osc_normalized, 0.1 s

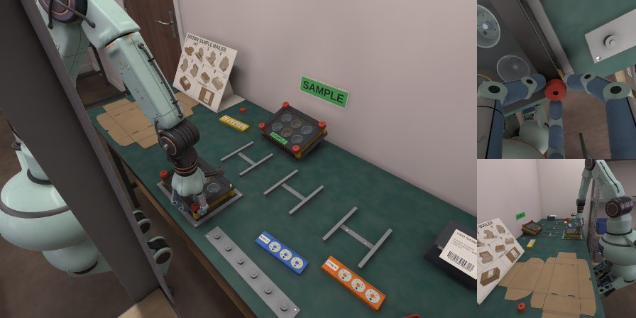R 190 -356 69, 1 -1 -100, -84 -54 0, 31, tips 0 -24 146, 20 11 146, -21 11 146. Base. Camera -36 -849 694, 48 59 -65, 76 -65 -4

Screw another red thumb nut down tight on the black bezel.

[0.000, 0.000, 0.000, -0.009, 0.011, 0.334, 0.55, 0.000, 0.000, 0.000, 0.000, 0.000, 0.000, 0.000, 0.000, 0.000, 0.000, 0.000, 0.000]
